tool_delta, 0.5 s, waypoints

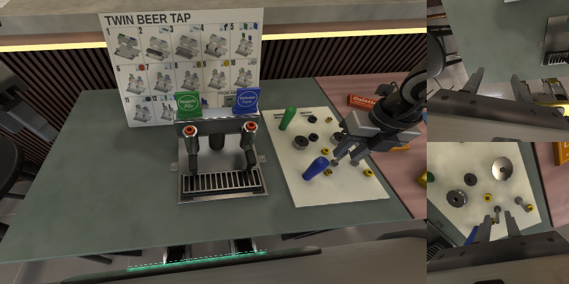R 335 369 223, 0 100 0, 99 0 -17, 30. L -302 218 179, 0 100 0, 97 0 -24, 59. Base. Head -6 55. Camera 428, 0 82 57, 100 0 0

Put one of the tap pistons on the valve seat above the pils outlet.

R500499499500500500470 B500500500 E499500
